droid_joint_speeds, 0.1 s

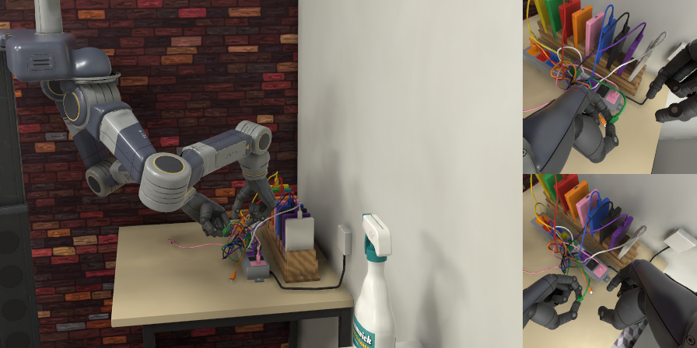R joints 69 66 -88 98 76 -79 35, 429 -235 183, -45 31 -84, 89 4 -46, 17, tips 15 25 124, 15 69 125, 6 44 75, -10 40 66, -22 39 59. L joints -14 22 -56 89 -11 -71 123, 393 -187 117, 10 -72 -68, -84 -43 33, 0, tips 17 -36 106, 19 -53 108, 6 -45 62, -10 -43 56, -22 -42 51. Torso joints 673. Base. Camera -204 -1754 739, 40 88 -26, 91 -41 -1

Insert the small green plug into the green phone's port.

[0.00, 0.00, 0.00, 0.00, 0.00, 0.00, 0.00, 0.82, 0.000, 0.000, 0.000, 0.000, 0.000, 0.000, 0.000, 0.000, 0.000, 0.000, 0.000, 0.000, 0.000, 0.000, 0.000, 0.45, -0.19, -0.05, 0.04, 0.36, 0.84, -0.75, 1.00, 0.000, 0.000, 0.000, 0.000, 0.000, 0.000, 0.000, 0.000, 0.000, 0.000, 0.000, 0.000, 0.000, 0.000, 0.000, 0.001, 0.000, 0.000, 0.00]
